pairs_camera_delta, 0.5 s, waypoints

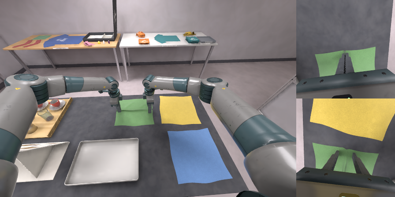R 10 77 852, 0 70 72, 8 72 -69, 56. L -222 91 840, 0 70 72, -8 -71 70, 2. Base. Camera 678, 0 -70 -72

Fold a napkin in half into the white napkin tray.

R: position x=-1 y=+3 z=+3 rotation rx=-0.2 ry=+0.1 rz=-0.1 grip=-3 | L: position x=+0 y=+1 z=+1 rotation rx=-0.1 ry=-0.1 rz=-0.1 grip=+3 | base forward=+0 left=+0 turn_left=+0.0
